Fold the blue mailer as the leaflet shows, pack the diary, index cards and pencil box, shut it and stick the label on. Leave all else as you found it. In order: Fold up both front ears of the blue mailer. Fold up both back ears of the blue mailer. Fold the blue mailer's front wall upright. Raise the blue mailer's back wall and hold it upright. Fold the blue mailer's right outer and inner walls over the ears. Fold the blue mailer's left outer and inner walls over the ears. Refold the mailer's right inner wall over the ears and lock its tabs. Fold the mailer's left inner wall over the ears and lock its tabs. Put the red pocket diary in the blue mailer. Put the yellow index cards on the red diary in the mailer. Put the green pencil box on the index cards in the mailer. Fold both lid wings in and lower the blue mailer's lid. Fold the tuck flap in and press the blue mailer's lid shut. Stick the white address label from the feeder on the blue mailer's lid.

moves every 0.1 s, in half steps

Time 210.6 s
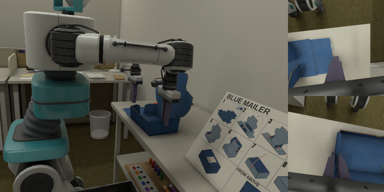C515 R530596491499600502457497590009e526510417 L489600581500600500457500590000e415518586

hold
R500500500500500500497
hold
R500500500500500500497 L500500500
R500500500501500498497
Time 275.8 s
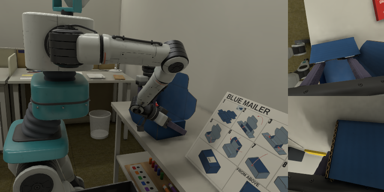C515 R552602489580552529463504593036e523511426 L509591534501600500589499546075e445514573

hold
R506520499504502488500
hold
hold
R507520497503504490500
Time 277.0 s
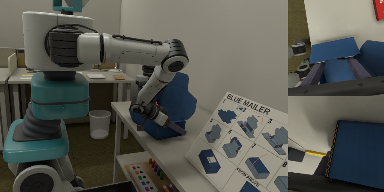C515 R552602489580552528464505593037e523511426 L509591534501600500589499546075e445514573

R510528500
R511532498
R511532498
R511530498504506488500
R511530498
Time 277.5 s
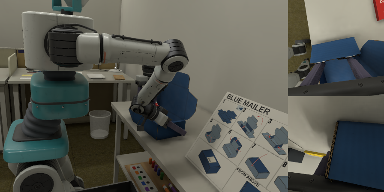C515 R552602489580553529464505593036e523511426 L509591534501600500589499546075e445514573

hold
R511528498502506487500
R507522497500502493500 L500518500
R504514498498500499500 L500520500
R504506498497502500500
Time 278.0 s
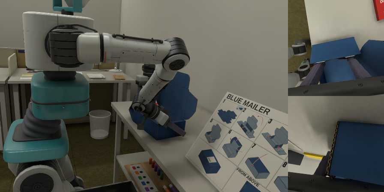C515 R551603489577558528463505593036e524509425 L509591534501600500589500546075e445514573

R504498498499502502500 L499520502
R503498495500502500500 L500520500
R505498493500504497500
hold
hold
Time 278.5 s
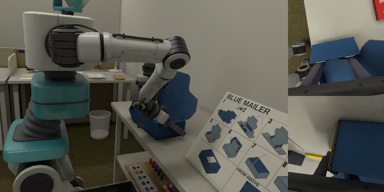C515 R551603488576559526464506593037e524508425 L509591534501600500589499545075e445514573

R506504499502500497500 L497520500
R506506499503498495500
R508508499503500492500
R510510500504500491500
R513512502506500487500
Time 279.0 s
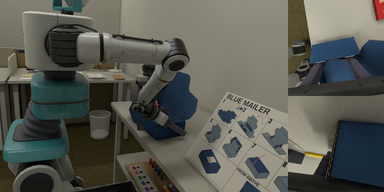C515 R552603488579555528464505593036e524510425 L509591534501600500589499545075e445514573

R516516502506500485500
L497520500
R512520501504500491500
hold
hold
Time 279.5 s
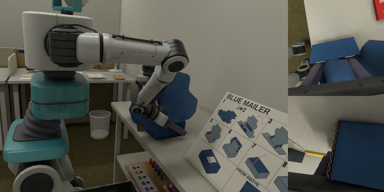C515 R552602488580553529463504593036e524511425 L509591534501600500589499545075e445514573

R507518500500500497500
R502516501498500503500
R499502504498502503500
R497492508498502503500
R497492508
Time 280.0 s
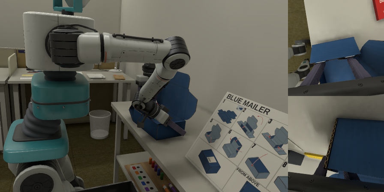C515 R551602489576559526464505593036e524509425 L509591534501600500589499545074e445514573

hold
hold
hold
R502498501 L499504502
R500496500498500503490 L502484501
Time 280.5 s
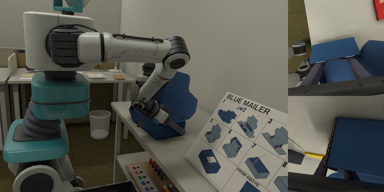C515 R551602489577558526464505593036e524508425 L509591534500600500589500545075e445514573

R495498497494498515500 L504456498
R489502495489496526500 L505434493500498500500
R485504494487496532500e506470470 L501444496496488502500
R482506495486496534500e508484464 L497464500493476503500e493484503
R482504495487496532500e508494464 L497478505490468503500e488488506
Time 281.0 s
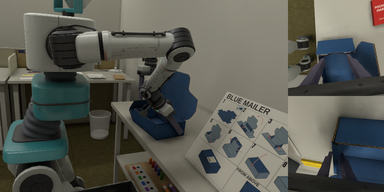C515 R548602488558579521459506591026e525502418 L509577533500600497583502556075e445509574

R485502494487496532500e506498470 L495484507490466503500
R485504494487494532500e505496476 L493490510490466503500
R482504495487494532500 L492492511489466505529
R480502493486496534500 L491496513489466505500
R483500493486496534500 L491500513490466503500
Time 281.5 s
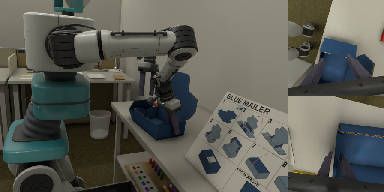C515 R543602486530595512454503589026e526500414 L507575536499599486559511580088e440508577

R481500492487496532500 L491502513490466503500
R479500492487496532500 L492504511489466502500
R480500493487496532500 L494506513489466502500
R480500493486494530474 L494510513490466503500
R488498496492496519500 L494514508489466505500
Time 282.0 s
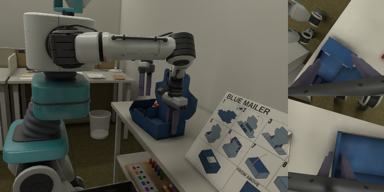C515 R538602484501600501450500586025e526504415 L505577540503597477530521593104e433511581

L495514507489466505500
L499516504490466503500
R500502500500500500500 L500518500490466503500e480506508
L502518497489466502500e480502508
L504518498489466502500e484508506
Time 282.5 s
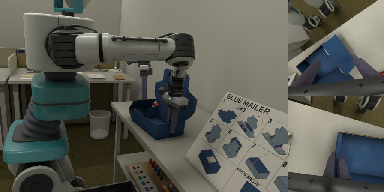C515 R538602484500600500450500587009e526505416 L505581540509595469497531595104e428513583

R501508498 L505518496490466503500
R501514498 L503518495490466503500
L505518496490466503500
L507520497490466503500
L504520498490466503500
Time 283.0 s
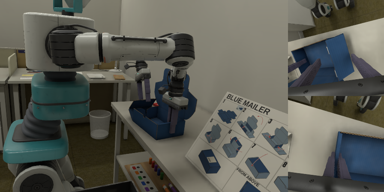C515 R538602484500600500450500587009e526505416 L506586539517592465466539585104e423516584

L505522496490468503500
L506536495493478503500
L506546495497492500500
L504532498
hold
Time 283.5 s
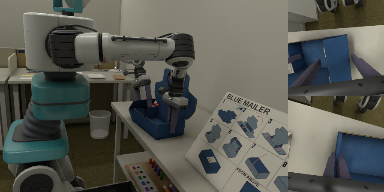C515 R538602484500600500450500587009e526505416 L507594538521591463455542578104e422520584

hold
hold
L508490486
L514480473
L519476469500500500500e523486495
L518478471
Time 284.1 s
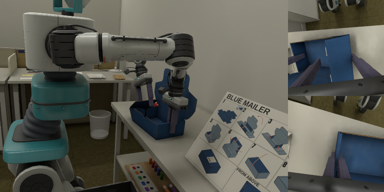C515 R538602484500600500450500587009e526505416 L509591533521591464455542579105e425519583

L517480473495500497500
L516482474489500495494
L514488480489500495500
L509494487491500496465
L502504501
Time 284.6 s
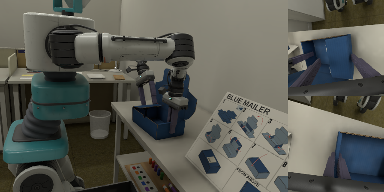C515 R538602484500600500450500587009e526505416 L512586527524587457456549575095e427519582

L494512513500500500471
L496512509508500503500
L499512504516500509496
L501512498524500515500
L501514498529500518496
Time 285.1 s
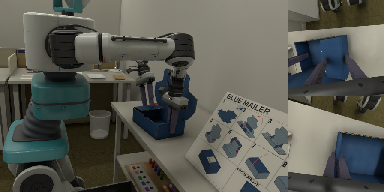C515 R538602484500600500450500587009e526505416 L511589529519593467454538580062e431518581

L502514501531500519500
L499514504532500518494e561474469
L498512506532500518500
L498510506530500516500
L499508504517500510500
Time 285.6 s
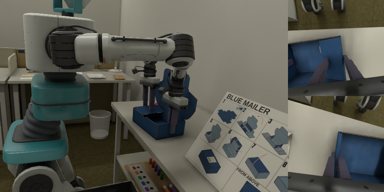C515 R538602484500600500450500587009e526505416 L511592530502600496450505587052e447512572

L500504503505500503500
hold
hold
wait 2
L503502500
L504502498
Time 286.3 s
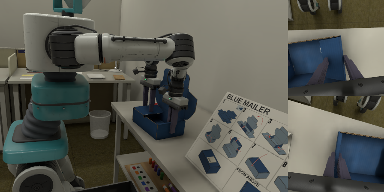C515 R538602484500600500450500587009e526505416 L511593530501600498450502587053e448512571

hold
hold
hold
L502520501502500501500
L502538501503500502500
L502544501
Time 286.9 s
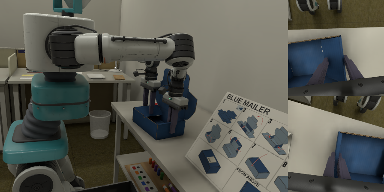C515 R538602484500600500450500587009e526505416 L511597530500600500450500587053e449514570

L503538500500500500497
L502532501
L502524504502500497500
L504514512511498488490
L509504519518496478500
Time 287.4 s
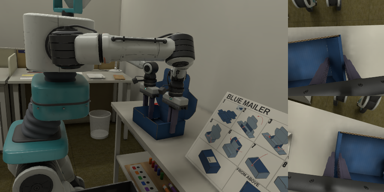C515 R538602484500600500450500587009e526505416 L511604531504600503450499587043e449517570

L512498521521494473490
L511498523522494472479e487488511
L512498521521496471500e494490505
L513500516521496473500
L512500518521494473500
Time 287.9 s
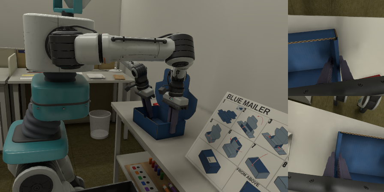C515 R538602484500600500450500587009e526506416 L514603537529593523445496584022e446515573

L514500518522494472507
L513500519522496472500
L513498519522496472500
L513498516521494473500
L514498515521494473514
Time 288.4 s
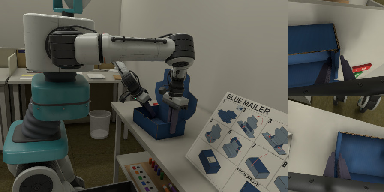C515 R538602484500600500450500587009e526506416 L517603541551575543440495580029e448521571

L516500516522496472500e517526480
L511500515521496473500e514528480
L504500512512498484500e504518491
L496502512503498495500e497506500
L497502510e498498503
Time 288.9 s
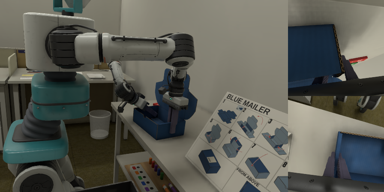C515 R538602484500600500450500587009e526505416 L519602544562558553437495578037e450526567

hold
hold
hold
L503506507503500500500
L507510507504500498500
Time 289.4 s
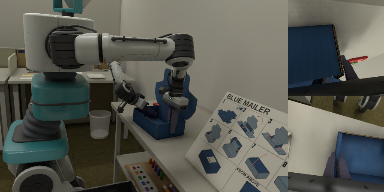C515 R538602484500600500450500587009e526505416 L519603544563557553438495578037e450526567

L506512509503498495500
L507512510506498492500
L509514511510500490500
L511516513510500490500
L508520513509498491500
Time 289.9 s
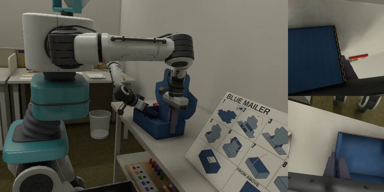C515 R538602484500600500450500587009e526506416 L520602544566552555438496579036e450528567

hold
hold
hold
R500508500 L504520508501498498500
R500502500 L502516501498498506500
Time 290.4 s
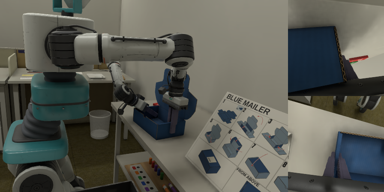C515 R538602484500600500451500587009e526506416 L520603544564556553438496578036e450528567

L504502498498498506500
L506488495499498502500e507488497
R500502500 L503486495500500500500e507486497
hold
hold
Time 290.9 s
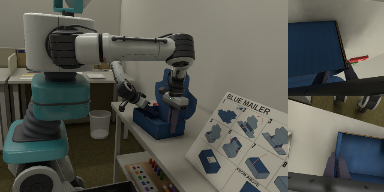C515 R538602484500600500450500587009e526505416 L520602543561559553438495578036e451525567

hold
L498464499
L497426498
L491406499e492444519
R498502503 L486408502502502501500
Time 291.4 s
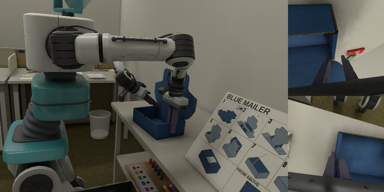C515 R538602485500600500450500587009e526505416 L519585543562558553438495578036e449518570

R485502511499504502500 L481442516502512511500
R469500520499508502500 L475482529502524518500
R457500526500510500500e494490523 L472498532502528521500
R453500528500512500500e492488529 L472500529501530523500
R460500526500512500500 L470500528501530523500
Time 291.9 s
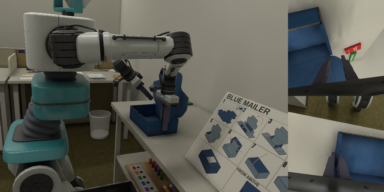C515 R529601491500600500458500591009e525504421 L512580550561569539460485590036e433506580

R469500520500508500517 L470502528501528520500
R482500512 L483502517501518513500
hold
hold
hold
